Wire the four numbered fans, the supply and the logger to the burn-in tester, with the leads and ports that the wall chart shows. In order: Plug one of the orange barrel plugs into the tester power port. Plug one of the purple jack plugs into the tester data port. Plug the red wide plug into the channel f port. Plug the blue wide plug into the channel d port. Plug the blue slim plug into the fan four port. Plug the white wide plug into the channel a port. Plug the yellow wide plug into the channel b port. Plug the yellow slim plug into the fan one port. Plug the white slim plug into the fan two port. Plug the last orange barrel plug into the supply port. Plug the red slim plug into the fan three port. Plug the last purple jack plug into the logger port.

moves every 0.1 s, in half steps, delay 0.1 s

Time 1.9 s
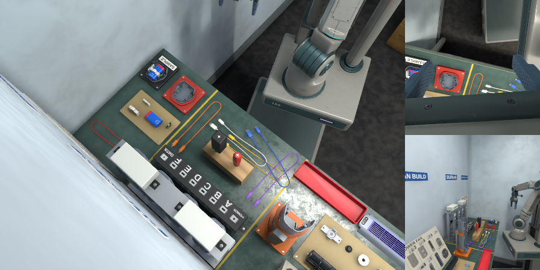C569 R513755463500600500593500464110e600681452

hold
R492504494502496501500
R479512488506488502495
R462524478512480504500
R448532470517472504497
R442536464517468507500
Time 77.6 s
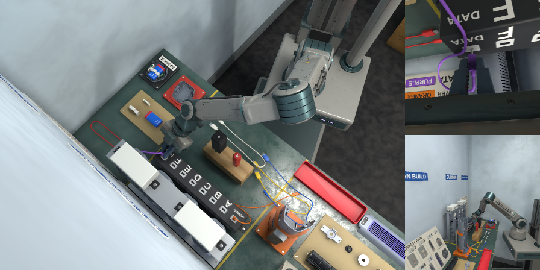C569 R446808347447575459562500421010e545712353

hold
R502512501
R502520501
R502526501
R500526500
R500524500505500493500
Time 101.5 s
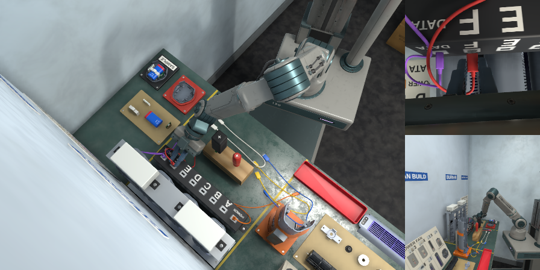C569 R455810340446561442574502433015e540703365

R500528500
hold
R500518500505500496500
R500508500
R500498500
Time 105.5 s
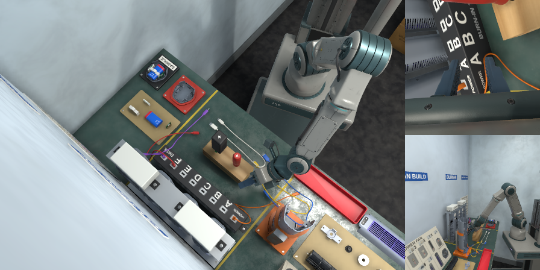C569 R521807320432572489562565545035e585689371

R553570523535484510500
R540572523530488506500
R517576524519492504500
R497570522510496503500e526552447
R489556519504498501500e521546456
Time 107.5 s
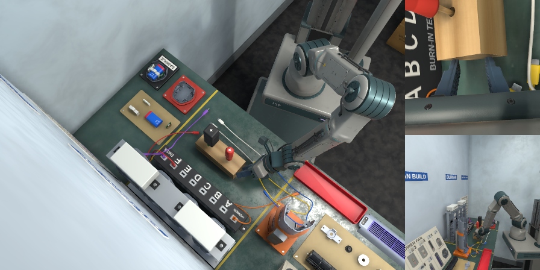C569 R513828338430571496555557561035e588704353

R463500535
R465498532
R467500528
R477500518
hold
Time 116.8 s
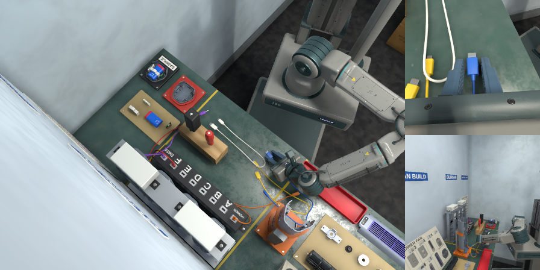C569 R544835355452562562579500561021e643756353

hold
hold
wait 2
R500486500
R500474500
R501462498e501478508
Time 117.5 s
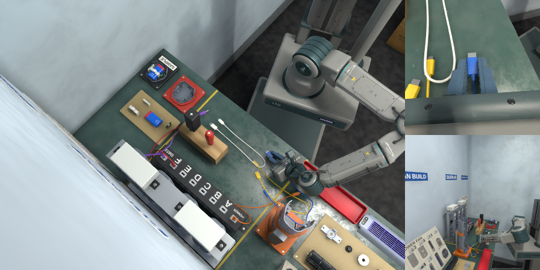C569 R544831355452563562579500561015e643754353

R502456497e506480512
R505448493501500498500e505472513
R506442492e505470513
R504432491
R505418489
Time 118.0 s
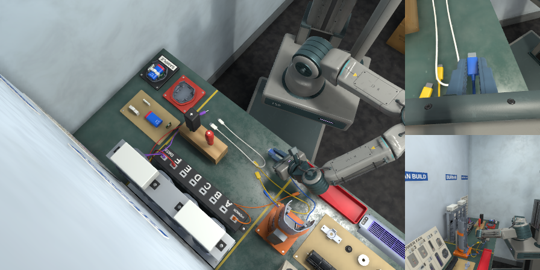C569 R545819353453563562579499561015e644747357

R504406491e504450525
R504398491e505452528
R505394489500500503500e504452530
R505388486e501446530
R502386487499500504500e499452529
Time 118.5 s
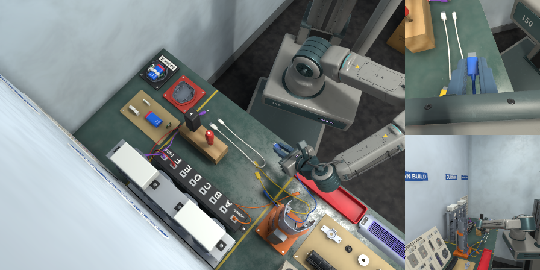C569 R547793350452563561579500561015e644733364

R501386488497500505500e499456529
R497386490497498508500e497460528
R495384494497498508500e497462525
R491384496496500509500e495466524
R488386499495500511500e495470521
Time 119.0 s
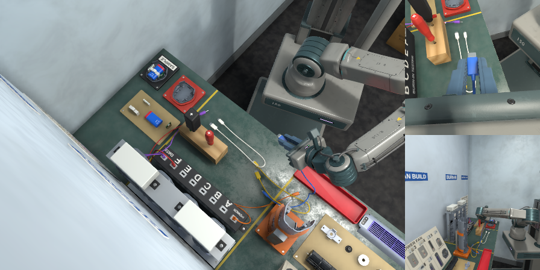C569 R546762348448562558578508562015e644722371

R484386506492502514500e495472521
R483386510493502517500e496474519
R481386516492502519500e498478520
R479390522490502520500e499482519
R477396533489504522500e500486520
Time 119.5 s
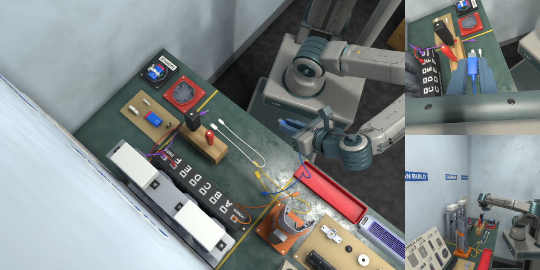C569 R543736350440559554577522560015e642716376

R475402541488504523500e503488520
R473416555488506523500e508492520
R473428562487506522500e510494520
R471446565486506520500e510498517
R471456561486506520500
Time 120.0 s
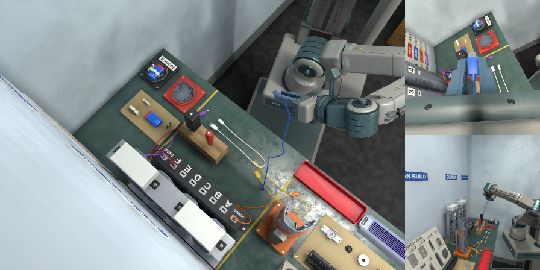C569 R535715365432553550573544552015e644713381

R474462553490506517500
R480464545491504516500
R484474547492504511500
R484486550492506511500
R482500546491506509500
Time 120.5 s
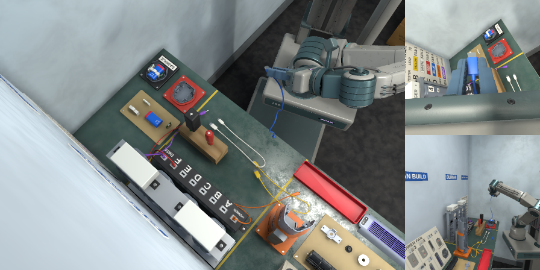C569 R530709378428549549569557545015e645713384

R483508537493504507500
R490508525495502504500
hold
hold
hold
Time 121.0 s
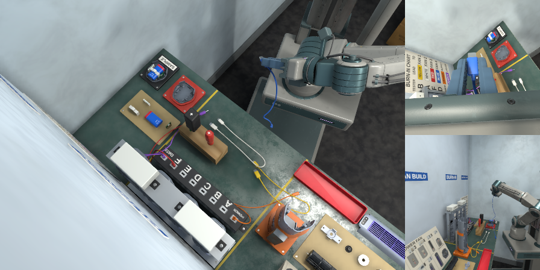C569 R529710382427549548568560542015e646714384

hold
hold
hold
hold
hold
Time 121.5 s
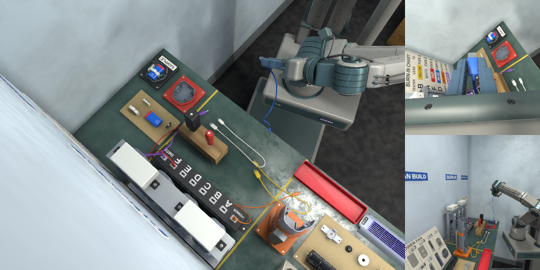C569 R529710382427549549568560542015e646714384

hold
hold
hold
hold
hold
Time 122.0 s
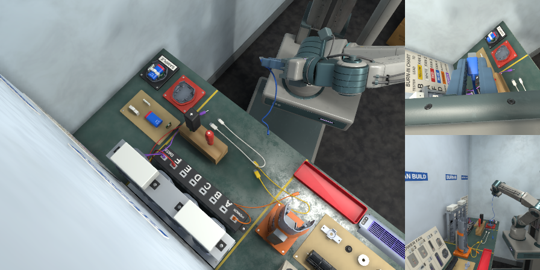C569 R529710381427549549568560542015e646714384

hold
hold
hold
hold
hold
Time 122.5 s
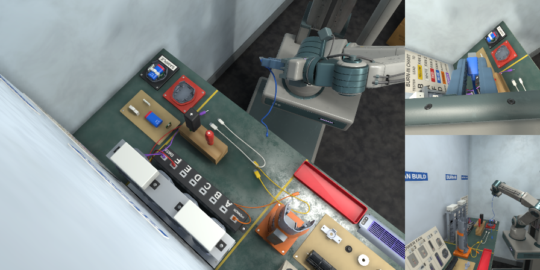C569 R529710382427549549568560542015e646714384

hold
hold
hold
hold
hold
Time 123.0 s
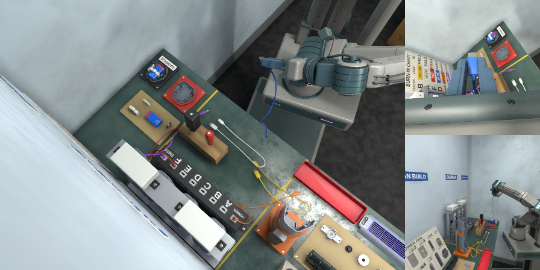C569 R529710382427549549568560542015e646714384

hold
hold
hold
hold
hold
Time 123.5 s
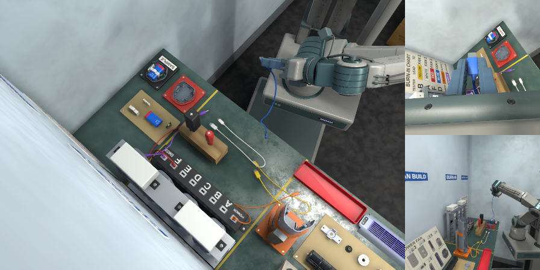C569 R529710381427549549568560542015e646714384

hold
hold
hold
hold
hold
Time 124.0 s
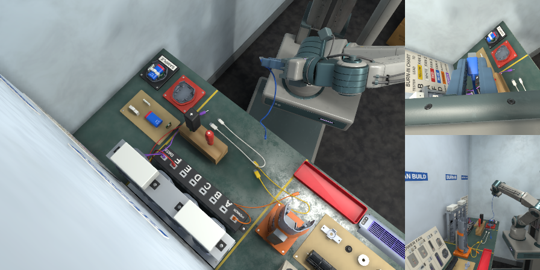C569 R529710382427549549568560542015e646714384

hold
hold
hold
hold
hold
